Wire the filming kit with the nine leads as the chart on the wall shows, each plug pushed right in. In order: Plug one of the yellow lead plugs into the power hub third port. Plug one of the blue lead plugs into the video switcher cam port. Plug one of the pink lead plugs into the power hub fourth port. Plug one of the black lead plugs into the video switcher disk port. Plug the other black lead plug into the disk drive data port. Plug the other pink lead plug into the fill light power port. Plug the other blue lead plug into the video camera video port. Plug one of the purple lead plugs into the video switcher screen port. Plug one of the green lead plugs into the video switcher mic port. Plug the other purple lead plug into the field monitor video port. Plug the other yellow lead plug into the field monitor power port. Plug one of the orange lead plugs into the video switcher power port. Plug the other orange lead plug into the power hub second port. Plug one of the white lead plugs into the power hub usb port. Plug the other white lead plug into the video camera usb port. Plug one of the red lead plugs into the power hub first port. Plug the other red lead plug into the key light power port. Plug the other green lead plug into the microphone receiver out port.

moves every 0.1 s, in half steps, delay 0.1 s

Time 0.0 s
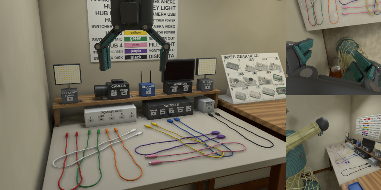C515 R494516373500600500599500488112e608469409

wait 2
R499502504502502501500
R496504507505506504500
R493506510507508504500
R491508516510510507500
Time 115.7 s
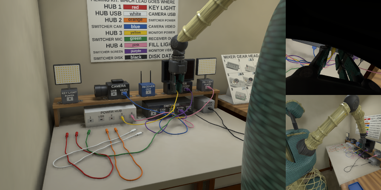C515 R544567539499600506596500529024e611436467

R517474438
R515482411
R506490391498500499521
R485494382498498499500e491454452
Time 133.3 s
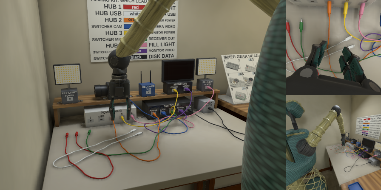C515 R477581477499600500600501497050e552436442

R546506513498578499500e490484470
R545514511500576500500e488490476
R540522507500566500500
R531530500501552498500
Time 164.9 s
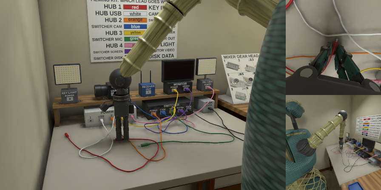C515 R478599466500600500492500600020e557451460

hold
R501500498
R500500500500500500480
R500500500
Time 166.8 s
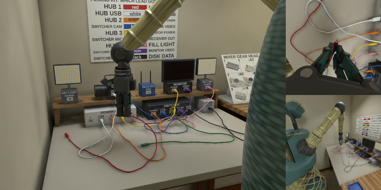C515 R480571464499600500520500598011e569432450

R449452498501548498500
R423482501499556498500e436508463
R407506505500562500500e416526466
R407528513500562500500
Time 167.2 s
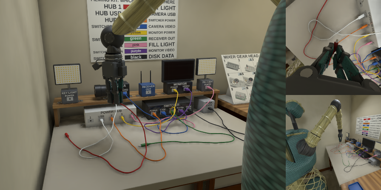C515 R470559463501600500554500584011e562428441

R416540524501558502500
R436552542501550502500
R454560553501544502500
R467564557501536502500
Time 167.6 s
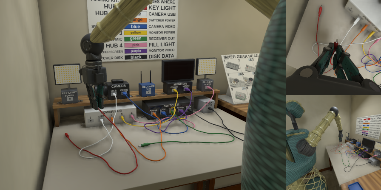C515 R452567469501600499585499553011e543439437

R476564558501530502500
R482562549502520501500
R489560539502512501500
R493556531502506501500
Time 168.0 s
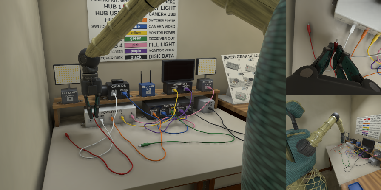C515 R446580480501600499594500533011e534453441

R495548524501502502500e490540522
R497536518e495530519
R499524510e495518509
R499512504e497510503
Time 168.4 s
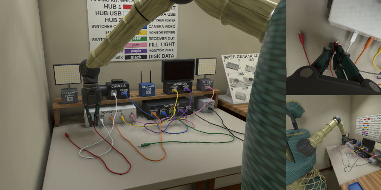C515 R444591486500600499596500529011e531461445

Re498504501
hold
hold
hold
hold
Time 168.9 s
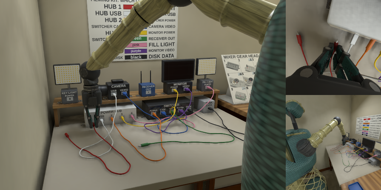C515 R444594487500600500596500529011e530463445

hold
R490498512
R481498524
R483500524
R490500522
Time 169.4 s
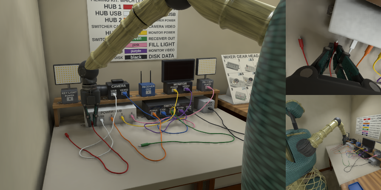C515 R442593490500600499596500529011e529465446

R492498521
R495498519
R494500521
R494500523
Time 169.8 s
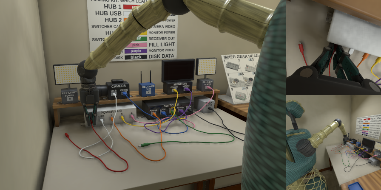C515 R440593494501600499596500529011e529469448

hold
hold
R498500508504500501500
R498500506504500501513
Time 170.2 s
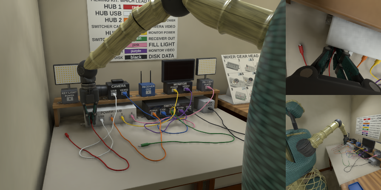C515 R440593495501600499596500529011e529470448

R499500504
R498498506502500501500
R500500500
R501496496
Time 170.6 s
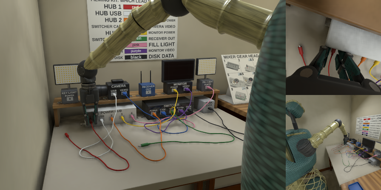C515 R440593496500600500596500529024e528470448

R502484492
R504470487500500500504
R509462467
R515462448
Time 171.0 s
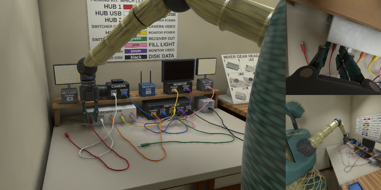C515 R440589494500600500596500529028e529467447

R513468437500498500500e513448475
R503476437500494500500
R479490448502488501500
R454504464504480501513
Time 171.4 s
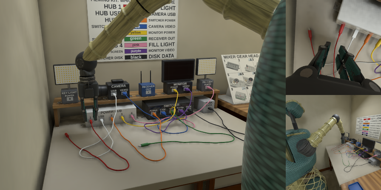C515 R442583480500600501595500532028e532456441

R429516478504474501500
R418522489504470501513
R425522493504472501500
R441516494503478503503
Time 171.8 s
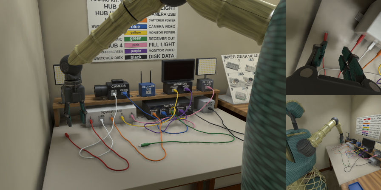C515 R426586476499600503587499550047e524463437

R460510495503486503500
R475506499501490502500
R488504499
hold
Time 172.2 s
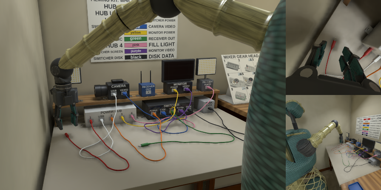C515 R418588476497600504581500559050e518472436

hold
R500498500
R500504500502502501470
R501520496502506501500
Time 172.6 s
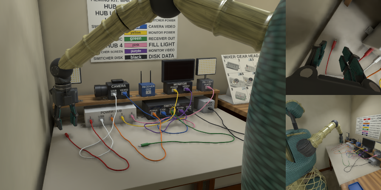C515 R418588476497600505581500559050e518472436

R503536490500510500500
R503546490500510500500
R502548494500506500500
R503538497e495522509
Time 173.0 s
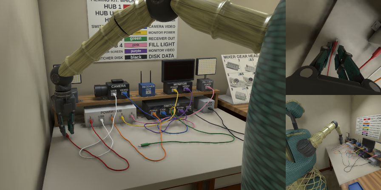C515 R418595474497600505584499554020e516475435

R501524498
R500512500
hold
R500504500500500500480
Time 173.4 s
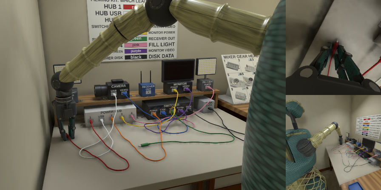C515 R419601474497600505585500553020e515478436

hold
hold
hold
hold
hold
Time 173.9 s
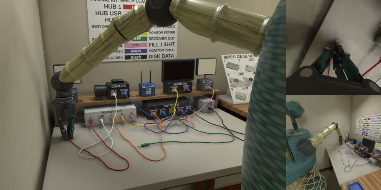C515 R419601474497600505585500553011e515478436

R500484500
R502462501
R503438503500504500500
R507426506500508500500
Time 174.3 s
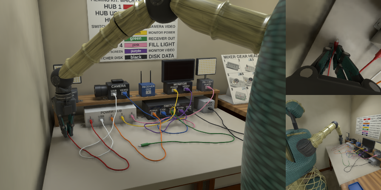C515 R419596474497600505585500553011e516476436

R511416513500516500500
R516410523500526500500
R516414538498528499500
R511430549498526499500
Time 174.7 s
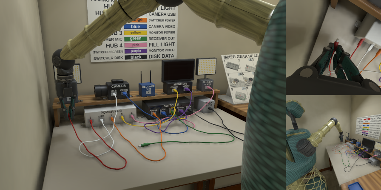C515 R422577478497600506592500540011e521464434

R499458556501518498500
R491480556501510498500
R490494543
R492498527
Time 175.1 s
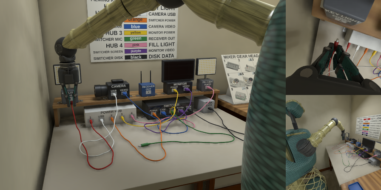C515 R421569490499600505596499528011e522465436

R497498512
hold
hold
hold
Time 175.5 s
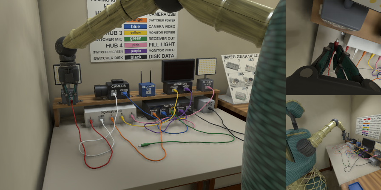C515 R421569492499600506596499528011e521468438

hold
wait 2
R489500511
R479500521
R483502524
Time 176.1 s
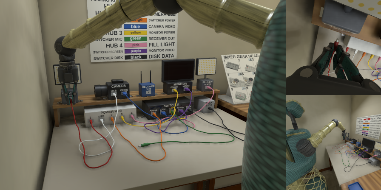C515 R419568494499600506596499529011e521469438

R489502524
R492498521
R493498519
R495500519
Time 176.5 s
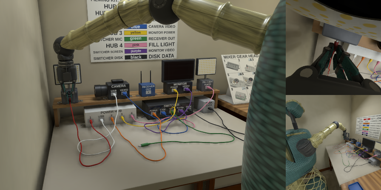C515 R417569499499600505596499528011e518477440

R494500521
R495500519
hold
hold
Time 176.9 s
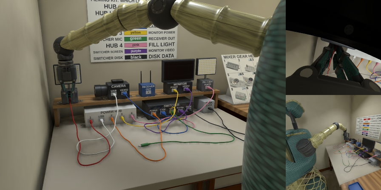C515 R416569500500600505596499528011e518481441

R498500508
R499500504503500503513
hold
hold
hold
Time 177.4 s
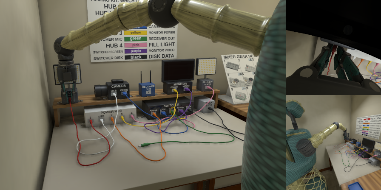C515 R416569501499600506596500528023e518479441

R501496498
R502482492
R505468483500500500505e511470499
R511466461
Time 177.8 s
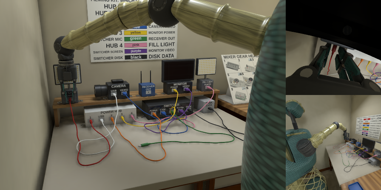C515 R416567501498600506596500528024e518478440

R521474441500500500506
R534474422500508500500
R552470413498518499540
R571458431496534499500
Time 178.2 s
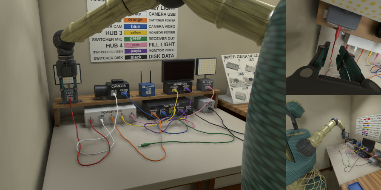C515 R420561488498600506597500526030e523462435

R586450460496546499535
R596454500496544499500
R599464532496538499518
R595474554497532497500e557458518
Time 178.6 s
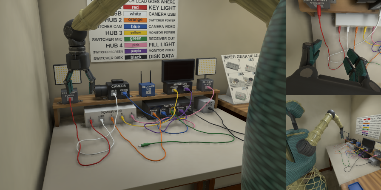C515 R438552479499600506600501497077e534439426

R588480558496528499518
R573486550496522499500
R556486538499518498506
R538490527501512498500
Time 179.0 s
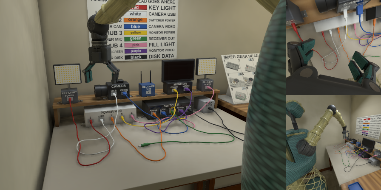C515 R457547490500600503597501476106e545431430

R522494517500508500500
R512498508
hold
hold
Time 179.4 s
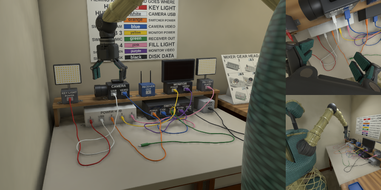C515 R464546494501600503595500469111e549429431

hold
R511498482500488500460
R523500461500474500460
R541504437500456500460
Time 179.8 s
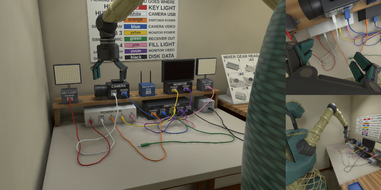C515 R464546493501600503596500473110e550428430

R554512420498438499460e562460501
R559530423499426498478e565472520
R557546437499418498500
R550562456498414499500
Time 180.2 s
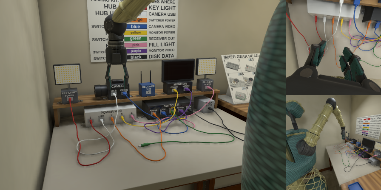C515 R475549477500600503599500517050e561421431

R544570469496412499500
R545574473497414497500
R544576475499414498500e533538567
R545574473498414499500
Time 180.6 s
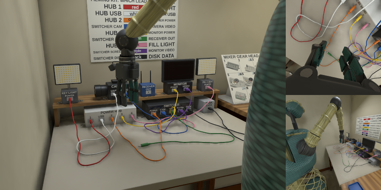C515 R485564469499600501567500574050e570424443

R545570471498416499500
R545564467501420498500
R541556464501426498500e516530540
R536544467501436498500e517528536
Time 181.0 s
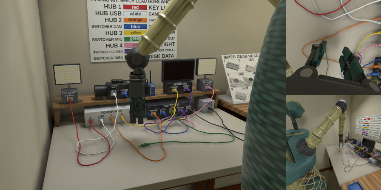C515 R495580462499600500508500600050e576433455

R530534475498450499500e511520522
R522524481498466499500e505512512
R513514485500480500500e504508509
R505506491500490500500
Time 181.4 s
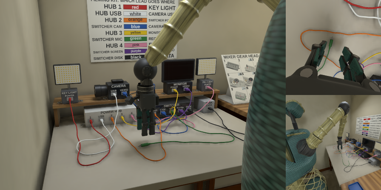C515 R502588456500600500469500595050e578437460

R502502499
hold
hold
R505518495500502500470
